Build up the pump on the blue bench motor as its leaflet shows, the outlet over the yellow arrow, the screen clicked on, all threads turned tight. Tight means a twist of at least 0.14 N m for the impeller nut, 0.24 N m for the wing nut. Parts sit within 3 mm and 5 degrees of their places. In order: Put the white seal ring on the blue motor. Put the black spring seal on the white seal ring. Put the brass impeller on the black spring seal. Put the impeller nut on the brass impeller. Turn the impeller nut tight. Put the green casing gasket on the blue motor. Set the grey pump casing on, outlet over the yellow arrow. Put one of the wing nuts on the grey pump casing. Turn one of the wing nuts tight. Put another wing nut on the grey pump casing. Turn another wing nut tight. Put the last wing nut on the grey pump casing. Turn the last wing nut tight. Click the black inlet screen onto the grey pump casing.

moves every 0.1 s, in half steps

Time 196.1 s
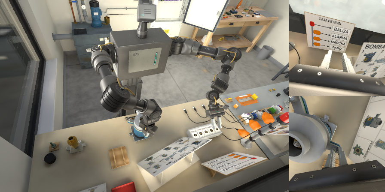C549 R527734363499600500579500438012e481625351 L642708367522562425404500472032e662635466

R500500500498580499500
R500500500498578499500
R500500500501550498500
R500500500501522498500
hold
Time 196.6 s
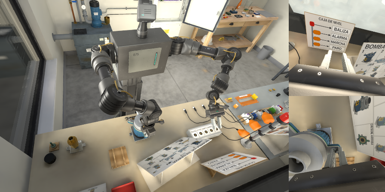C549 R527734363500600499546500411012e479629350 L642708367522562425404500472032e662635466

hold
R500500500500502500520
hold
hold
R500500500500502500500
hold
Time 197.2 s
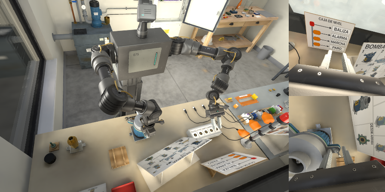C549 R527734363500600499545500411032e479629350 L642708367522562425404500472032e662635466

hold
R498468499 L499476502
R500434500 L499452502
R499404502e487424509 L498428503
R498400503e487420513 L497420505
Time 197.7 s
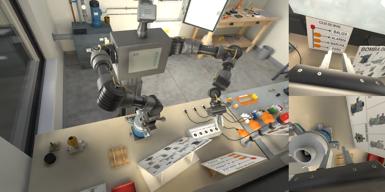C549 R527722363500600499545499411032e477620351 L642699367522562425404500472032e662630467

R499432502 L497434505498500499500
R497474501 L501458503
L501482498
hold
hold
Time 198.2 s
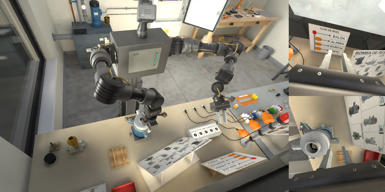C549 R527714363500600499545499410032e475613352 L642689367522561424404500472032e662625469

hold
hold
L499498502
B500500499
B500500494
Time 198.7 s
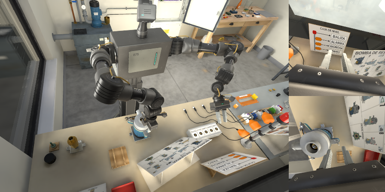C549 R527714363500600499545499410032e475613352 L641689367522561424404500472032e662625469

B500500487
B500500479
B500500472
R497500498 L497500498 B500500466
L497500498 B500500460
